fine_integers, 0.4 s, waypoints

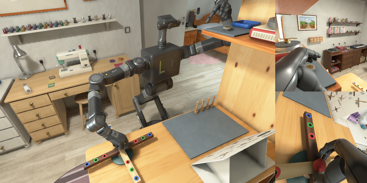R 385 -562 83, 0 0 -100, 58 82 0, 37, tips 15 21 124, 24 73 125, 6 73 125, -10 41 66, -21 39 60. L 331 113 680, 15 -74 -65, -88 21 -43, 96, tips 15 12 123, 21 -106 124, 4 -106 125, -13 -107 122, -28 -104 102. Base. Camera 968 -710 848, -75 37 -55, 48 88 -7
38467,-56187,8349,9505,29936,27,3705,1467,2064,12397,2368,7254,12517,626,7284,12544,-1002,4055,6587,-2146,3923,5982,33130,11268,68005,14260,-21762,11032,9600,1506,1202,12308,2108,-10566,12423,401,-10620,12530,-1252,-10691,12154,-2812,-10437,10222,0,0,0

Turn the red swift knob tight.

38394,-56086,8258,-4704,31039,-76,3745,1448,2015,12381,2367,7259,12514,625,7278,12547,-1004,4058,6603,-2075,3914,5909,33278,11294,67970,14250,-21743,11037,9600,1503,1201,12308,2109,-10565,12424,401,-10619,12530,-1253,-10691,12154,-2813,-10436,10222,-20,-18,-1
